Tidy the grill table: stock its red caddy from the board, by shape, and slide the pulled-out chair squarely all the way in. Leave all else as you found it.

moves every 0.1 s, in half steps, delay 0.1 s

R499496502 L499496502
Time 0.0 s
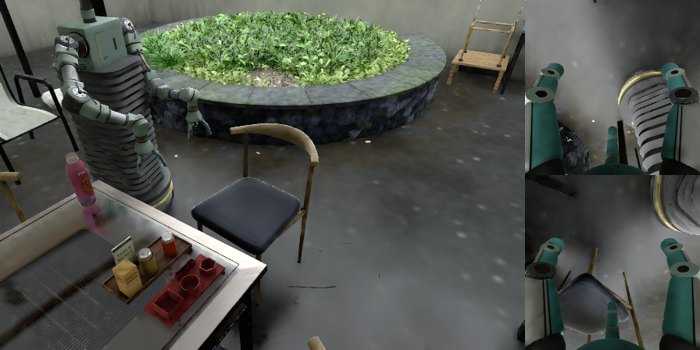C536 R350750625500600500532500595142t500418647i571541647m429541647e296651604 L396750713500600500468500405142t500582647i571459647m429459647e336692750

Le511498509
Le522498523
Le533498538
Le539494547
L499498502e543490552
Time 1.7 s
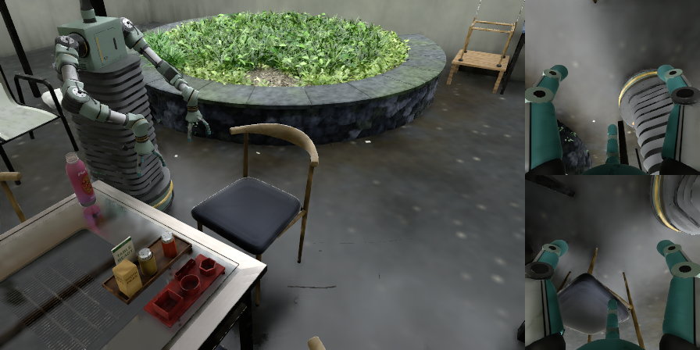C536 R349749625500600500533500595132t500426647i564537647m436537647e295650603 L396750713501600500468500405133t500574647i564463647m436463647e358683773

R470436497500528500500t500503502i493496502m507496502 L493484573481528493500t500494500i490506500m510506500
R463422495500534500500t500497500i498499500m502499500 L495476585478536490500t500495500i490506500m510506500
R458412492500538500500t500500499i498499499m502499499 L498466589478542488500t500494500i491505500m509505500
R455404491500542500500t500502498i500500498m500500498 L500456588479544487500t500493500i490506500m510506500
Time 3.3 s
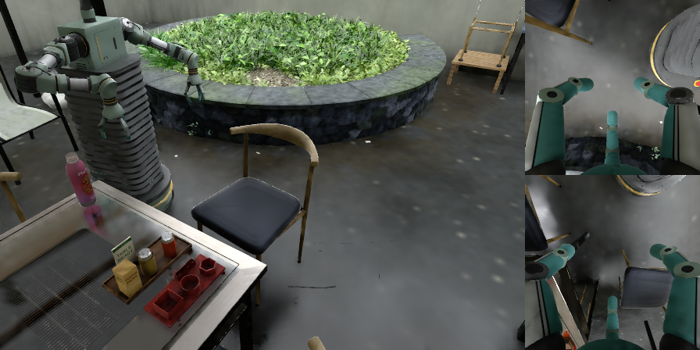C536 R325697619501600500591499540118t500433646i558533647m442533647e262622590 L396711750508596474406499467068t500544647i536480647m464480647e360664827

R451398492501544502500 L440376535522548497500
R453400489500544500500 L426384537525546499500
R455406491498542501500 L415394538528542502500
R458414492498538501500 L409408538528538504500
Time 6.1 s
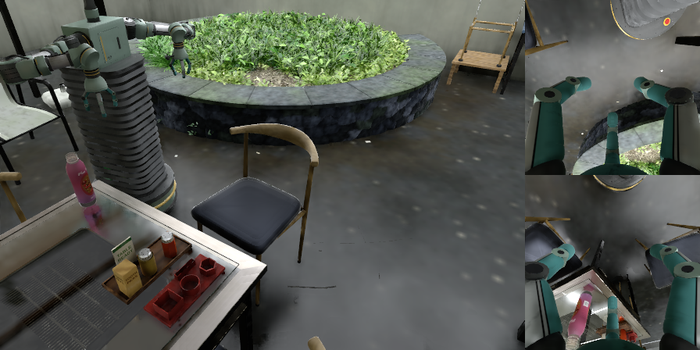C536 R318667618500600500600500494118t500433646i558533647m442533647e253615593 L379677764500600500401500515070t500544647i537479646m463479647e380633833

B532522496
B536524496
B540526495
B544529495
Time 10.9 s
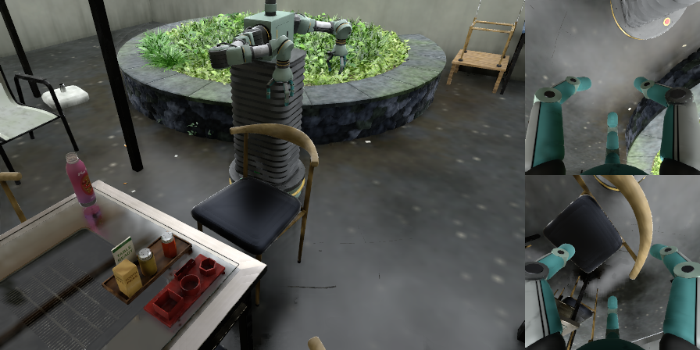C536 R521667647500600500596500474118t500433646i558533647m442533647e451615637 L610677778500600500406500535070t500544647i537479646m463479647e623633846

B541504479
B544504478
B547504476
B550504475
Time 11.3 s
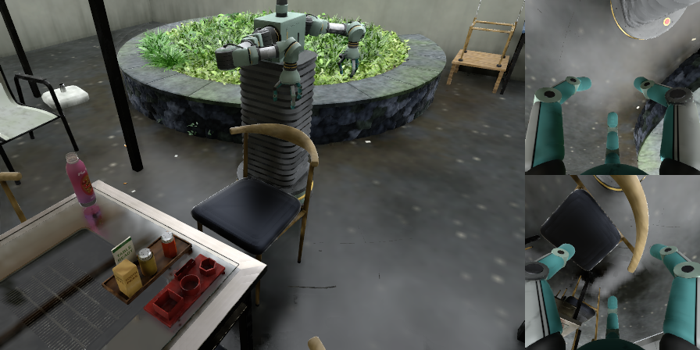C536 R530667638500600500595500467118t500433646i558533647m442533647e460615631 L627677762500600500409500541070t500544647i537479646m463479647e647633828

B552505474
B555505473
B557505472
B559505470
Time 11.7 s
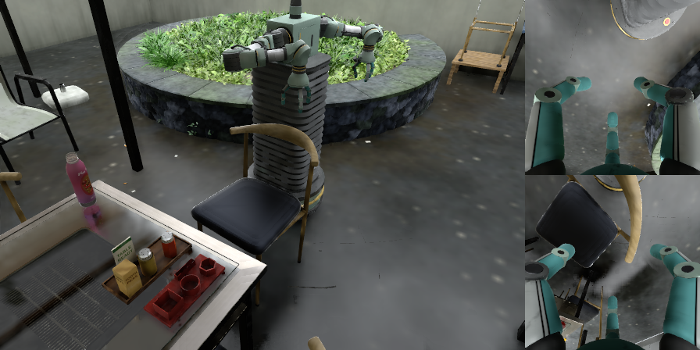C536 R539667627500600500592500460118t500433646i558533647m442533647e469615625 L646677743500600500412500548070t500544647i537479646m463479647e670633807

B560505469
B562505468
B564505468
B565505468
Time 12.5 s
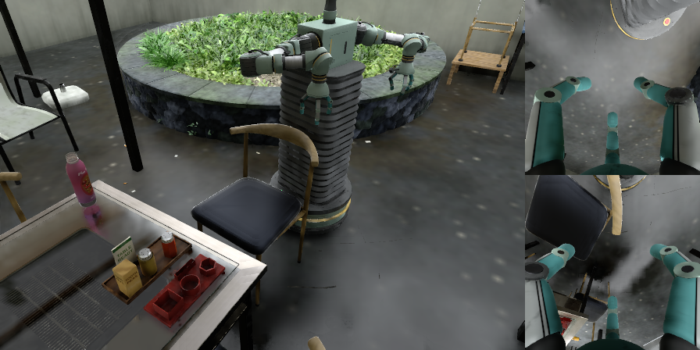C536 R557667597500600500583500444118t500433646i558533647m442533647e488615609 L683677692500600500422500563070t500544647i537479646m463479647e718633751

B568505466
B568505466
B568505466
B567505466
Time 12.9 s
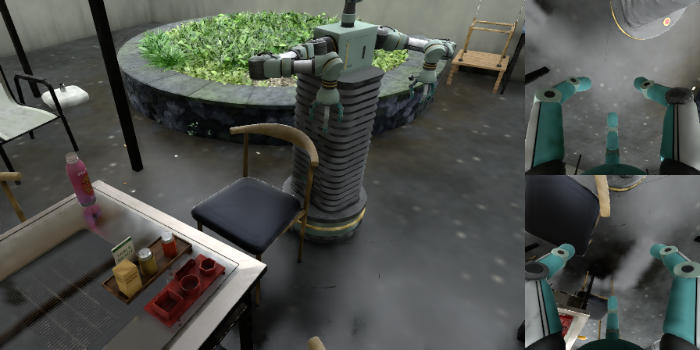C536 R564667580500600500577500437118t500433646i558533647m442533647e496615599 L699677663500600500429500570070t500544647i537479646m463479647e740633719

B567505466
B566506467
B565506467
B563505468
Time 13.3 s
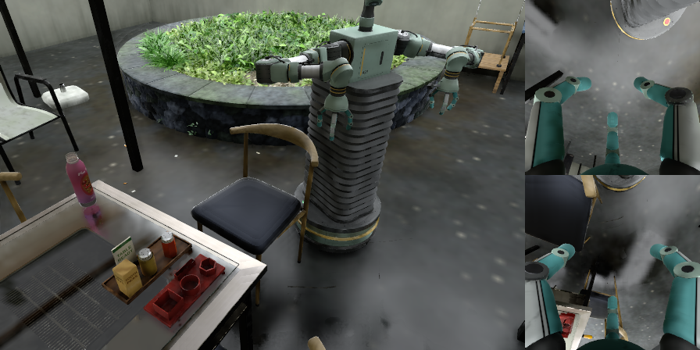C536 R570667563500600500571500430118t500433646i558533647m442533647e504615588 L712677633500600500435500576070t500544647i537479646m463479647e757633685

B562505469
B560505470
B559505471
B556504472
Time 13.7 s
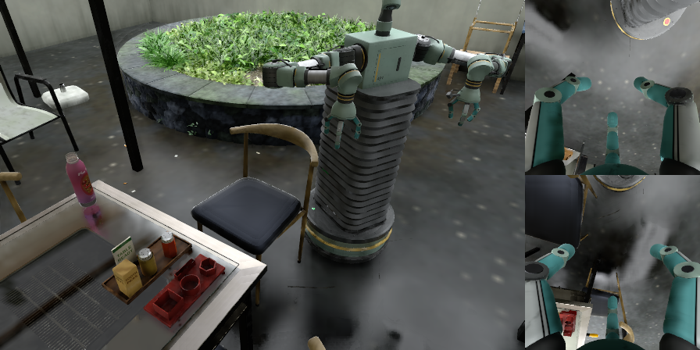C536 R573667548500600500565500424118t500433646i558533647m442533647e510615578 L721677605500600500442500582070t500544647i537479646m463479647e771633652

B554504473
B552504474
B550505475
B546504476
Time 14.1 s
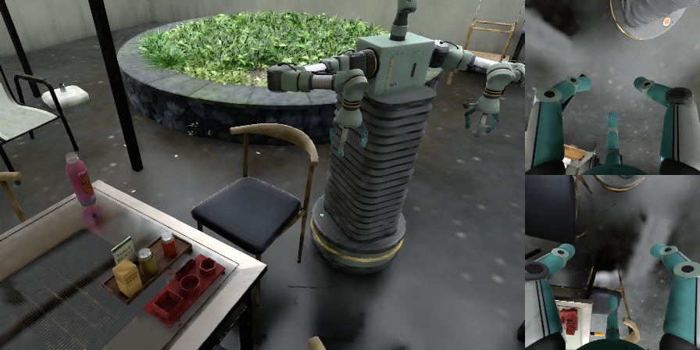C536 R575667533500600500559500419118t500433646i558533647m442533647e514615568 L726677580500600500448500586070t500544647i537479646m463479647e780633623

B543504478
B540504480
B537504482
B534503483
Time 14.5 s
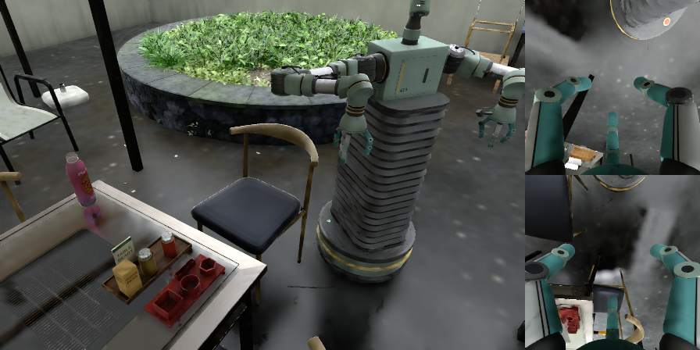C536 R576667524500600500555500416118t500433646i558533647m442533647e517615563 L730677562500600500453500588070t500544647i537479646m463479647e785633606

B531502484
B527502486
B524502488
B520503490
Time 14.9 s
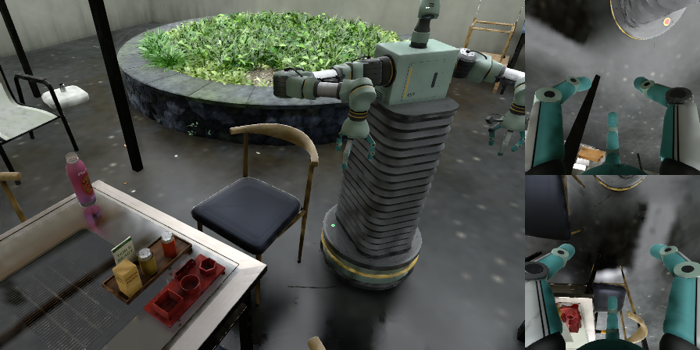C536 R576667515500600500551500414118t500433646i558533647m442533647e519615557 L731677547500600500457500590070t500544647i537479646m463479647e788633588

B516502492
B512501494
B509501496
B505501497
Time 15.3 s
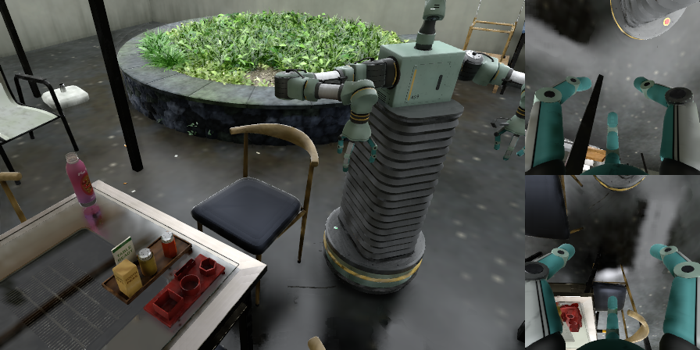C536 R577667511500600500549500413118t500433646i558533647m442533647e520615553 L732677540499600500459500591070t500544647i537479646m463479647e790633578

hold
hold
hold
hold
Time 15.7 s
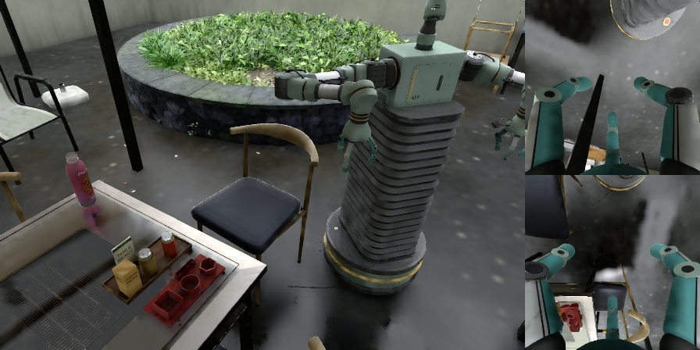C536 R576667511500600499549500413118t500433646i558533647m442533647e520615553 L732677539500600500459500591070t500544647i537479646m463479647e790633576

hold
hold
B503498498
B508495495
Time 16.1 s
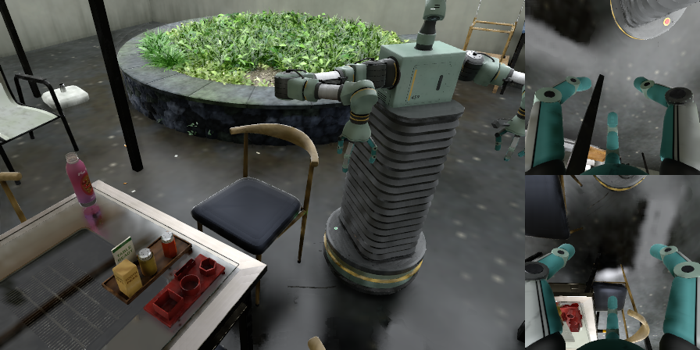C536 R576667511500600500549500413118t500433646i558533647m442533647e520615553 L732677539500600500459500591070t500544647i537479646m463479647e790633576

B515490490
B522486486
B528482482
B534478478
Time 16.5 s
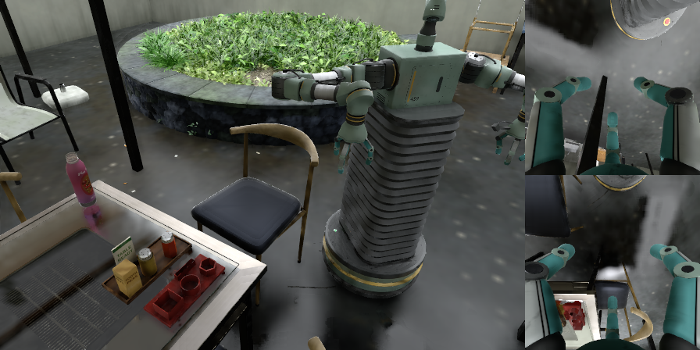C536 R571667507500600499546500411118t500433646i558533647m442533647e517615550 L728677530499600500462500592070t500544647i537479646m463479647e787633567

B540474474
B545470470
B549467467
B553464465
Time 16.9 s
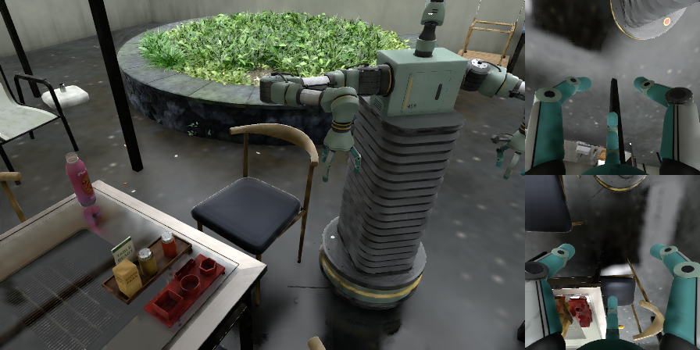C536 R555667493500600500539500408118t500433646i558533647m442533647e503615540 L712677502499600500470500595070t500544647i537479646m463479647e774633532

B557462463
B559460461
B561458459
B562457458
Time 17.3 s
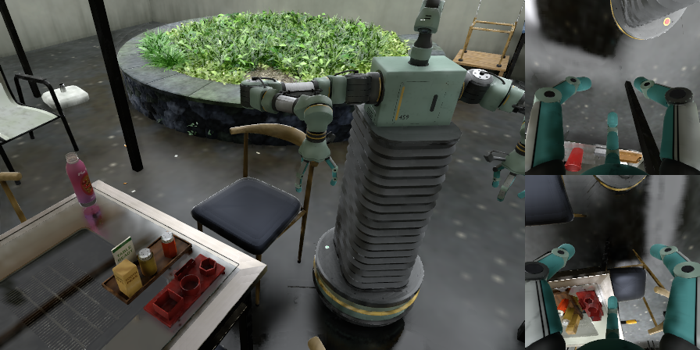C536 R535667479500600500530500405118t500433646i558533647m442533647e491615533 L693677474499600500479500598070t500544647i537479646m463479647e760633503

B563456457
B563457457
B563457458
B562458460
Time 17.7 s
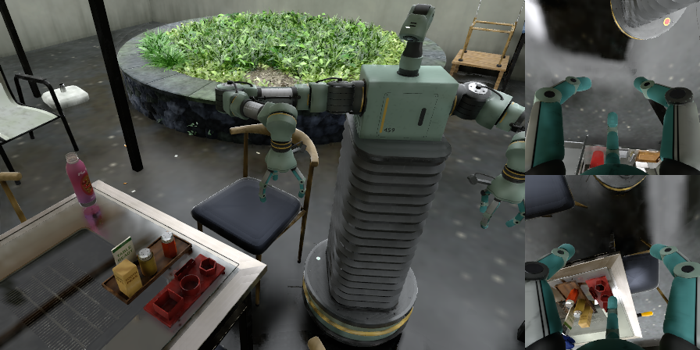C536 R505667464500600500517500401118t500433646i558533647m442533647e466615523 L661677438500600500492500600070t500544647i537479646m463479647e728633453

B559460461
B556462463
B553464464
B549467467
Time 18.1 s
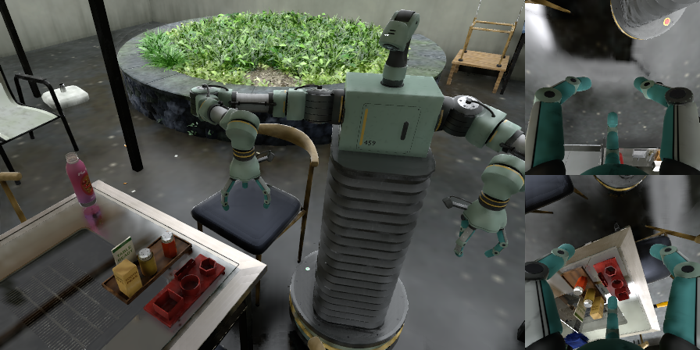C536 R480667455500600500506500400118t500433646i558533647m442533647e448615518 L633677413500600500503500600070t500544647i537479646m463479647e701633421

B544471470
B539474474
B534478478
B528482482
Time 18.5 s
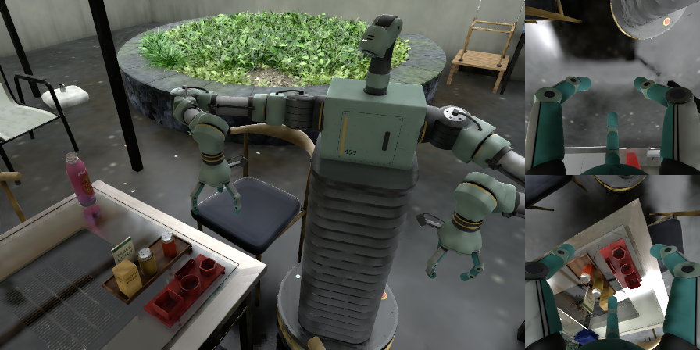C536 R462667450500600500499500400118t500433646i558533647m442533647e434615515 L611677397500600500510500599070t500544647i537479646m463479647e680633399

B522486486
B515490490
B508495495
hold
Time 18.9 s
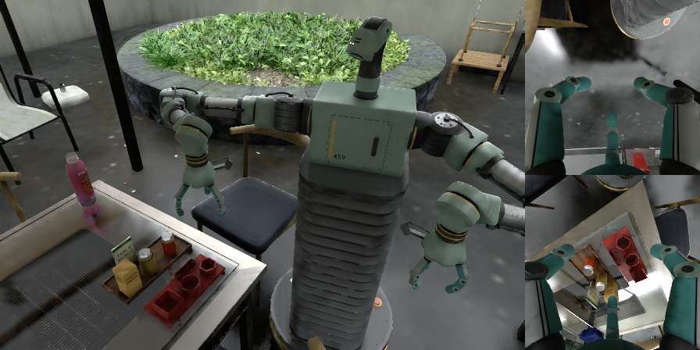C536 R454667449500600500496500400118t500433646i558533647m442533647e429615514 L601677390500600500513500599070t500544647i537479646m463479647e671633391

hold
hold
hold
hold
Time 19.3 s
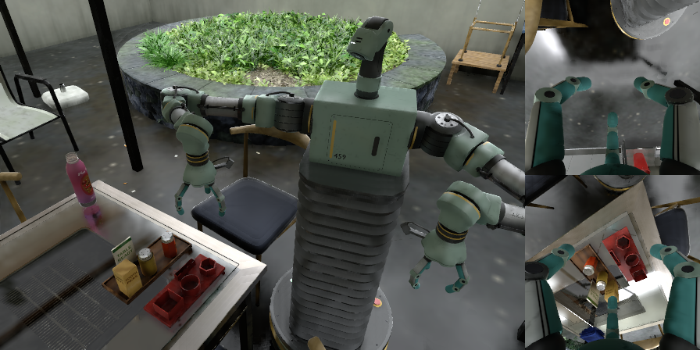C536 R455667449500600499496499400118t500433646i558533647m442533647e429615514 L602677391499600500513500599070t500544647i537479646m463479647e671633391

hold
hold
hold
hold
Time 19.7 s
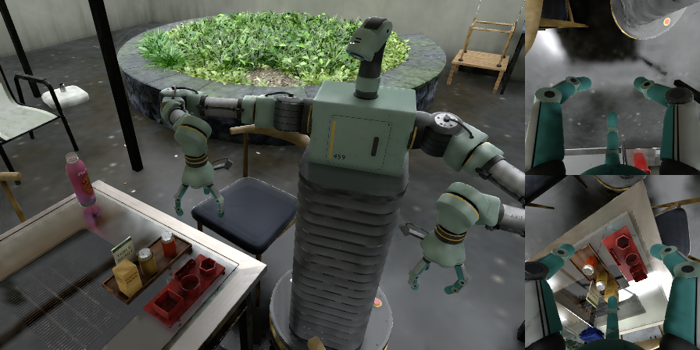C536 R455667449500600500496500400118t500433646i558533647m442533647e429615514 L602677390500600500513500599070t500544647i537479646m463479647e670633391

hold
hold
hold
R487498504500504500500t500512500i493496500m507496500
R469498509500508500500t500516500i490494500m510494500
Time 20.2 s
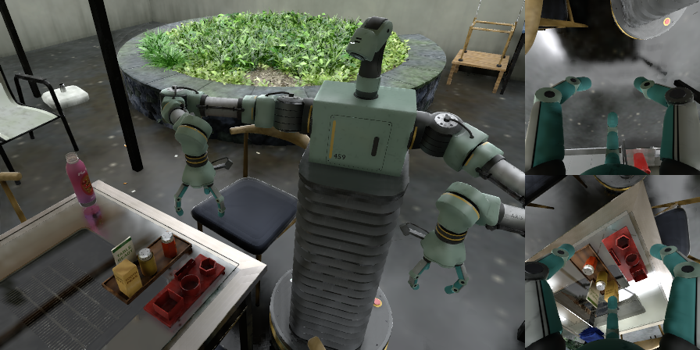C536 R455667449500600500496500400117t500433646i558533647m442533647e429615514 L602677390500600500513500599070t500544647i537479646m463479647e670633391

R446496514500514500500i490494500m510494500
R426496518500518500500t500505500i490494500m511494500
R406496522500522500500i489494500m511494500
R391500525500526500500t500502500i490494500m510494500
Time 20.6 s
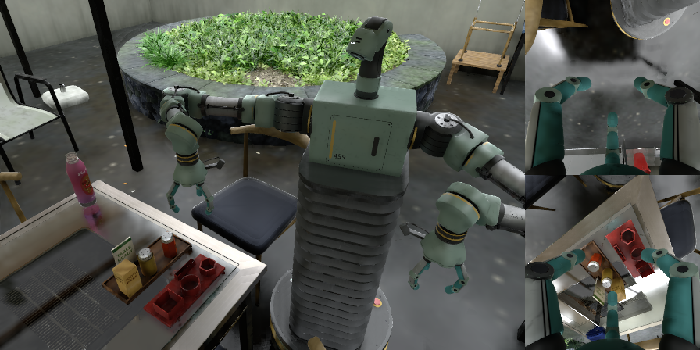C536 R447667450500600500489500401088t500448646i545526647m455526647e429616518 L602677391500600500513500599070t500544647i537479646m463479647e670633391

R378512527500528500500t500505500i490494500m510494500
R377528527501528502500t500509500i491495500m509495500
R394560524501524502500t500512500i496498500m504497500
R420588520501520502500t500512500i496498500m504498500
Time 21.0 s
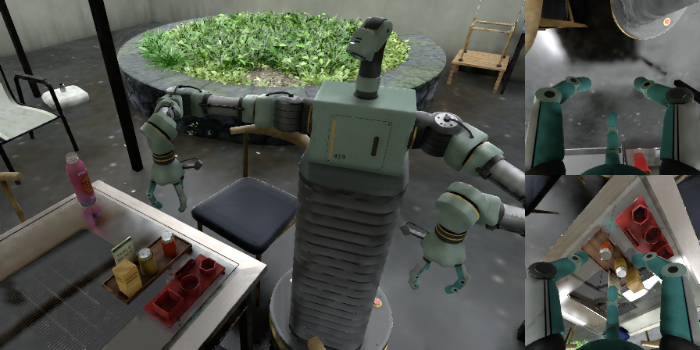C536 R429669454501600500475500403065t500455647i534519647m467519647e431618524 L602677391500600500513500599070t500544647i537479646m463479647e671633391

R450608513t500505499i491495498m509495498
R475614508t500502500i498499500m502499500
R491606505t500505499i494497499m506497499
R499594502t500502501i503501501m497502501
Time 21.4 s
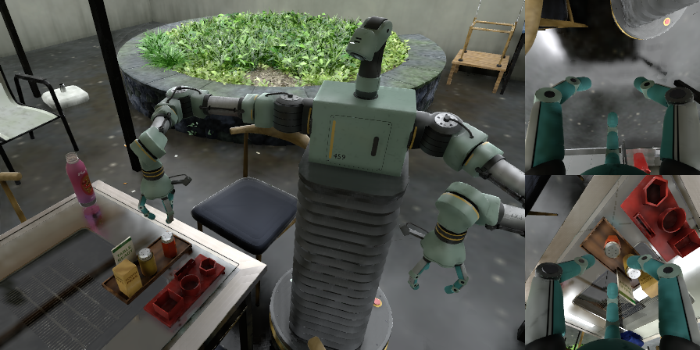C536 R421687456501600501468501405051t500464646i528517646m472516646e431619525 L602677391500600500513500599070t500544647i537479646m463479647e671633391

R501572502
R502552501
R502532501
hold
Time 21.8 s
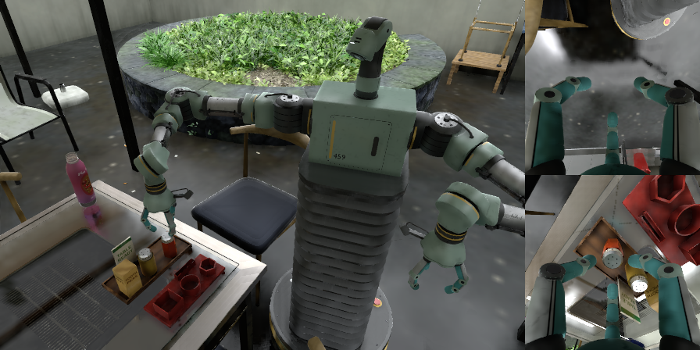C536 R420697456500600500468500405054t500465647i530517647m470518647e431620524 L602677391500600500513500599070t500544647i537479646m463479647e670633391

R502506501
hold
hold
hold
R502514501
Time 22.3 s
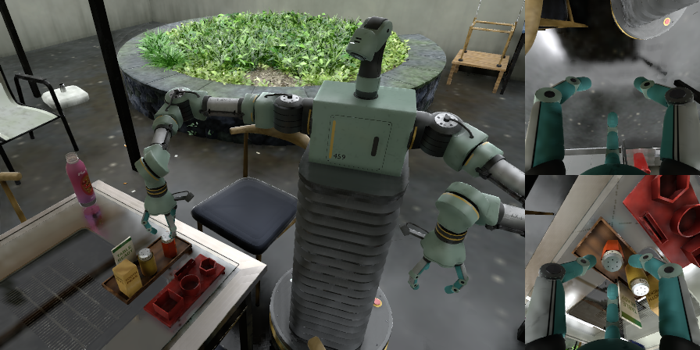C536 R421698456500600500469500405054t500465647i531517647m470518647e431620523 L602677391500600500513500599070t500544647i537479646m463479647e670633391

R502530499
R502552501
R502564499
R502562501
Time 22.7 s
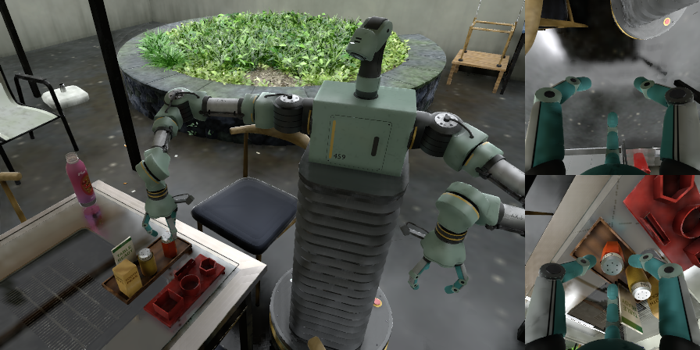C536 R421703456500600500468500405054t500465647i531517647m470518647e430621521 L602677391500600500513500599070t500544647i537479646m463479647e670633391

R502552499
R502534501
hold
hold
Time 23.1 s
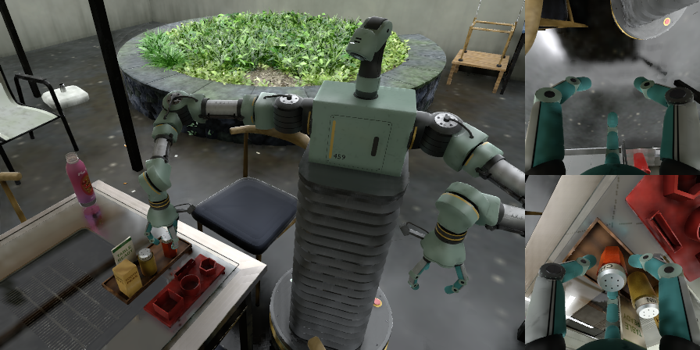C536 R421711456500600500469500405054t500465647i531517647m470518647e430622519 L602677390500600500513500599070t500544647i537479646m463479647e670633391

hold
hold
Rt500505500i496498500m504498500
Rt500506500i495498500m504497500
Rt500506500i495498500m504497500
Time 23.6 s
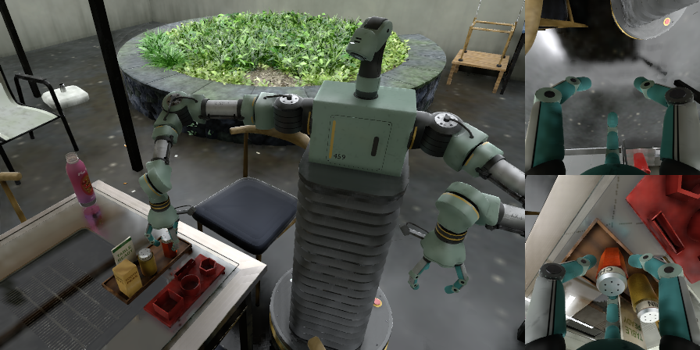C536 R421712456500600500469500405050t500467647i529516647m471517647e430622519 L602677391500600500513500599070t500544647i537479646m463479647e670633391

Rt500506500i495497500m504497500
Rt500506500i496497500m505497500
Rt500506500i495497500m505498500
Rt500501500i495497500m501500500
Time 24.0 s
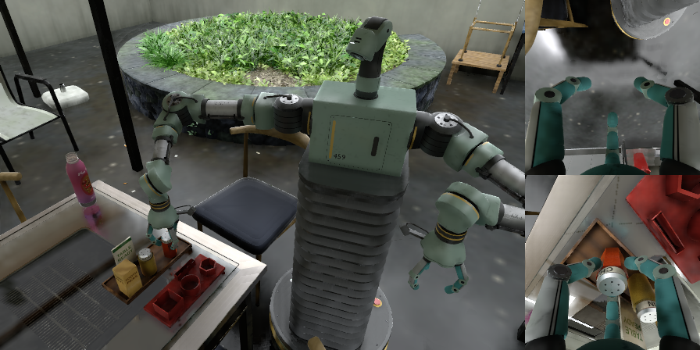C536 R421712456500600500469500405038t500474647i523513647m476514647e430622519 L602677391500600500513500599070t500544647i537479646m463479647e670633391

Rt500504498i496498498m504497498
Rt500510496i489494495m512492495
Rt500514494i485492492m517490492
R502494501i486492494m516490493
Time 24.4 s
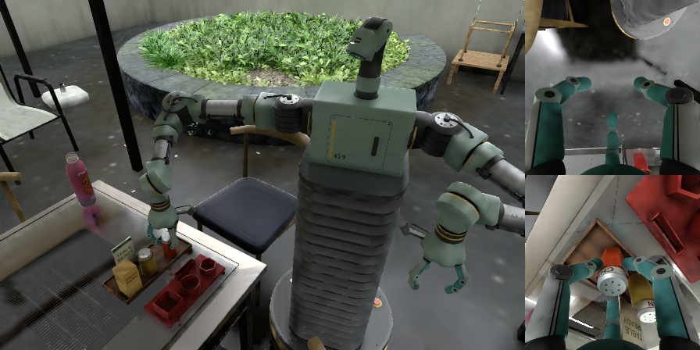C536 R421712456500600500469500405036t500475647i522513647m476514647e430622519 L602677391500600500513500599070t500544647i537479646m463479647e670633391

R502480501
R502462501
R506438500500498500500
R511422497500494500500
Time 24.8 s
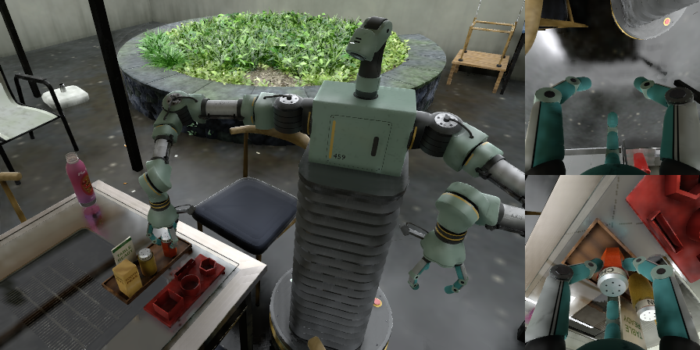C536 R421710456500600500469500405035t500476646i521513646m477514647e430622519 L602677391500600500513500599070t500544647i537479646m463479647e670633391

R530426489500482500500t500513495i485491493m516490493
R547438477500470500500t500515494i483490492m518488491
R564462470500460500500t500516493i481489490m520487490
R572478463500454500500t500517493i481488490m521487489
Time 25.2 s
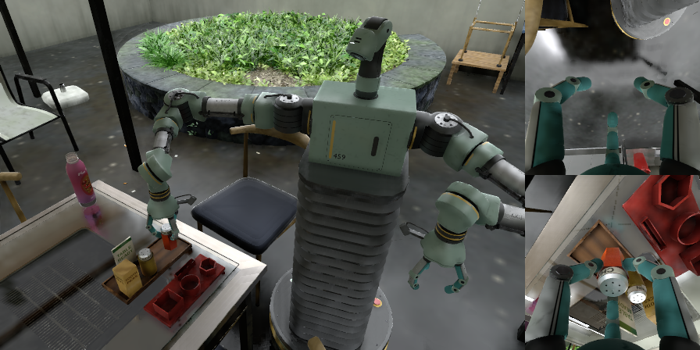C536 R425700454500600500477500403034t500476646i521513646m477514646e430621521 L602677391500600500513500599070t500544647i537479646m463479647e671633391

R574490463500452500500
R577494464500452500500e492496452 Le498504499
R577496464500452500500e492494448
R577496464500452500500
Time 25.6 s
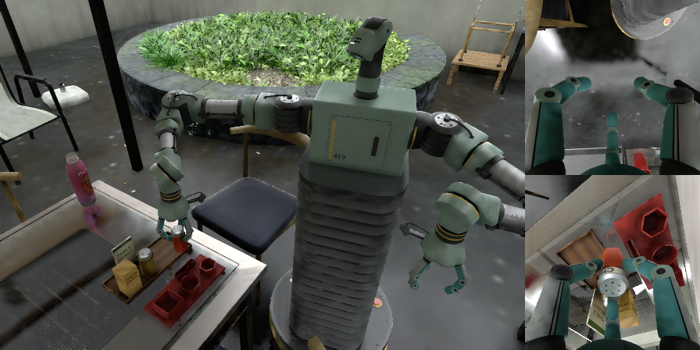C536 R434698449500600500498500400034t500476646i521512646m477514646e429621517 L602677390500600500513500599070t500544647i537479646m463479647e670633391

R577496464500450500500
R575496465500450500500
R571496466500454500500
R566496469500458500500
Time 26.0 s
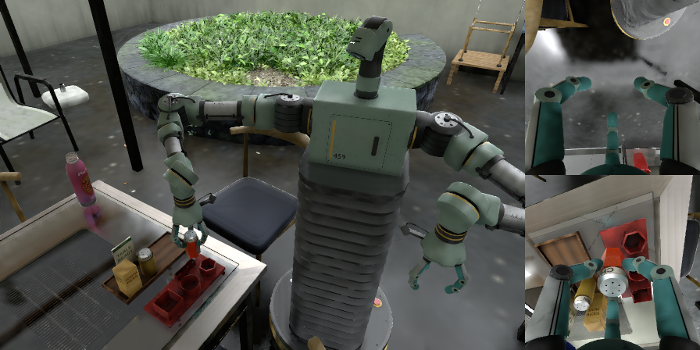C536 R445698443500600500523500403034t500476646i521512646m477514646e428620509 L602677390500600500513500599070t500544647i537479646m463479647e670633391

R555502475499466498500
R544508480499472498500
R529514487
R517514493498490501500
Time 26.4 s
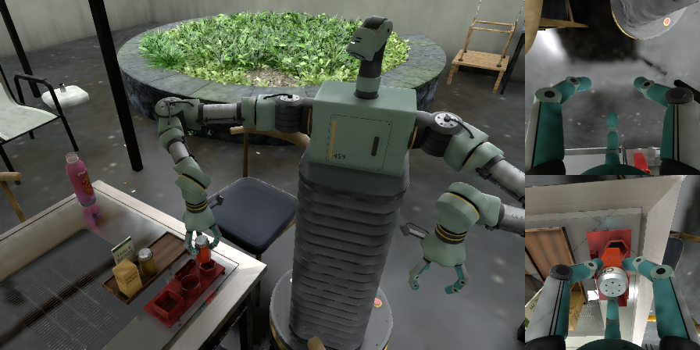C536 R454699438500600500543500410034t500476646i521512646m477514646e428621500 L602677390500600500513500599070t500544647i537479646m463479647e670633391

R508512498
hold
R502502501
hold
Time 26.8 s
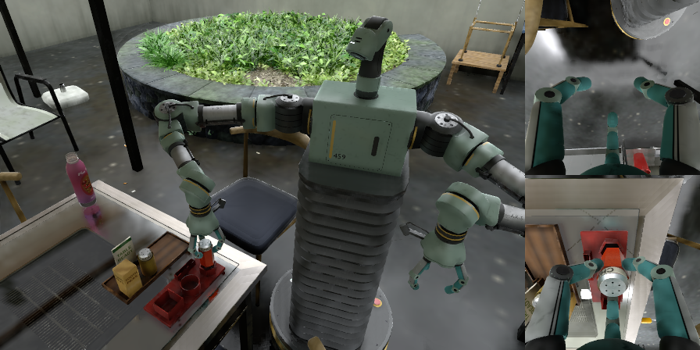C536 R455701437500600500546500411034t500476646i521512646m477514646e428621499 L602677390500600500513500599070t500544647i537479646m463479647e670633391

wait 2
R501500504
R501504504
R500508506
R500510506
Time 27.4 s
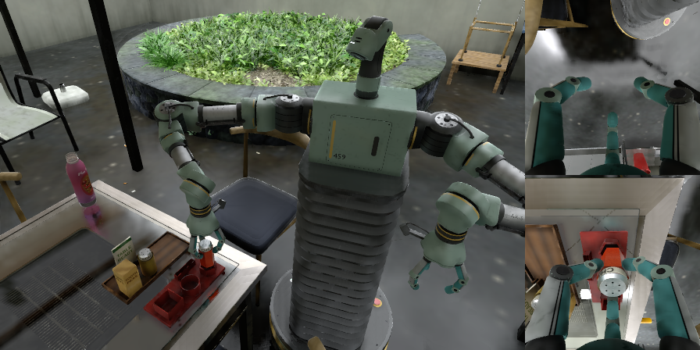C536 R455702438500600500546500411034t500476646i521512646m477514646e428622499 L602677390500600500513500599070t500544647i537479646m463479647e670633391

R500512506501500502500
R501512504
R503512503
R502512501
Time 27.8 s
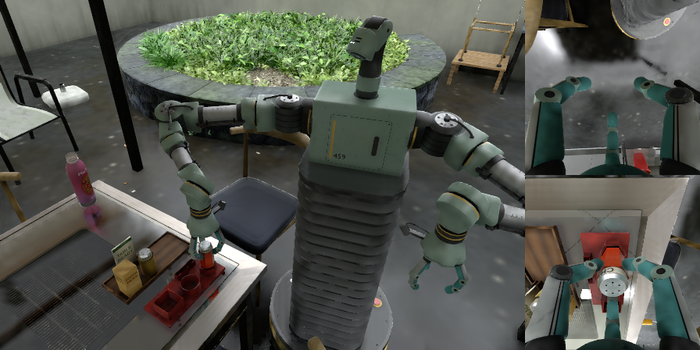C536 R455704438499600500546500411034t500476646i521512646m477514646e428622499 L602677391500600500513500599070t500544647i537479646m463479647e670633391

R502514501
R501514502i480489490m520486490
R501514502
R501514502
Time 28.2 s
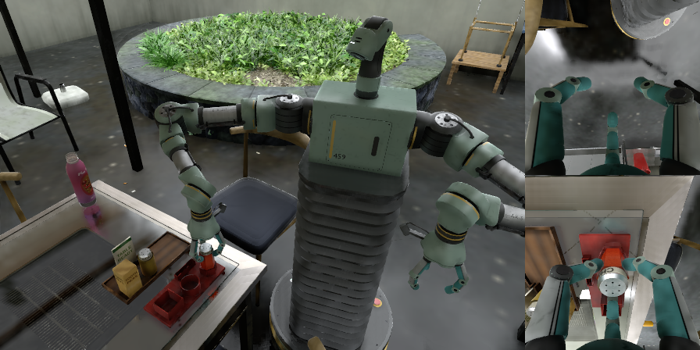C536 R455706438499600500546500411034t500476646i521512646m477514646e428623498 L602677390500600500513500599070t500544647i537479646m463479647e670633391

R501514502
R501512502e502500485
R502512501
R502512501
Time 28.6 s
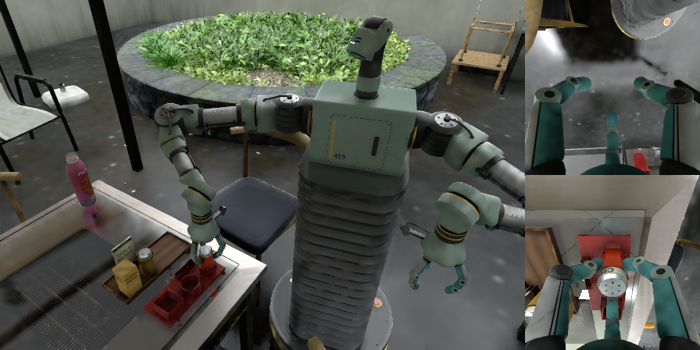C536 R455709438499600500546501411034t500476646i521513646m477513646e428624497 L602677390500600500513500599070t500544647i537479646m463479647e670633391

R502514501
R502512501
R502510501
hold
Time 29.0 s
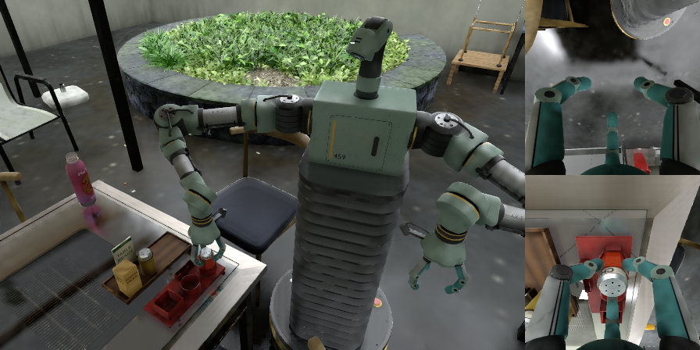C536 R455711438499600500546500411034t500476646i521513646m477513646e428624497 L602677390500600500513500599070t500544647i537479646m463479647e670633391

R501496502
hold
R501496502
Ri482488490m521487489
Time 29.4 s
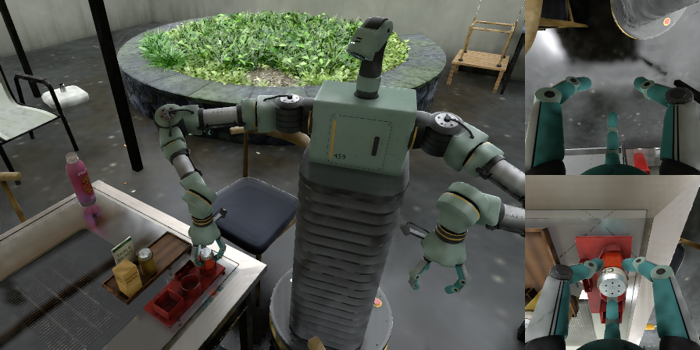C536 R455711438499600500546500411034t500476646i521513646m476513646e428624497 L602677390500600500513500599070t500544647i537479646m463479647e670633391

hold
hold
R502494501t500509497i490494496m511493496
R502490501t500501500i499500500m500499500
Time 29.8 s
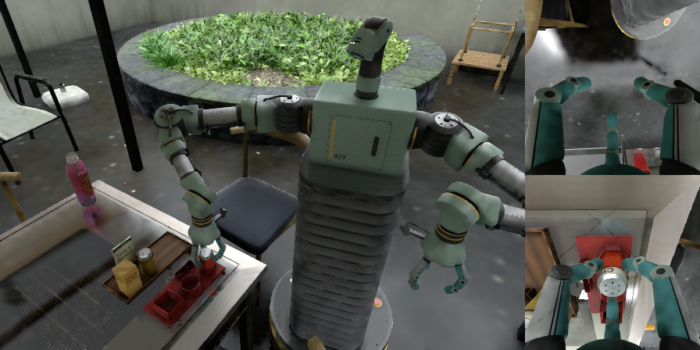C536 R455711438499600500546500411034t500476647i521512646m476513646e428624497 L602677391500600500513500599070t500544647i537479646m463479647e670633391

R502486501t500499500i501501500m499501500
R501482502t500498500i502501500m498501500
R501470502t500497499i503501499m497501499
R501454502t500492500i506503500m494503500
